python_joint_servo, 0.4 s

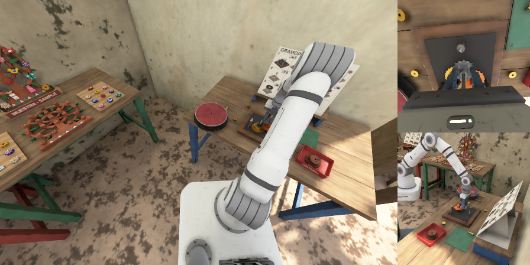R joints 33 41 94 0 44 4, 542 -315 102, 0 0 -100, -60 -80 0, 30. Torso joints 539. Base. Camera -3 147 740, 58 -2 -81, -4 -100 0
arm.servo_j([0.579, 0.722, 1.649, 0.000, 0.776, 0.063])
arm.gripper.move(0.030)
torso.move(0.539)
base.move(0.000, 0.000, 0.000)

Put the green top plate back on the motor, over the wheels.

arm.servo_j([0.580, 0.650, 1.633, 0.000, 0.864, 0.063])
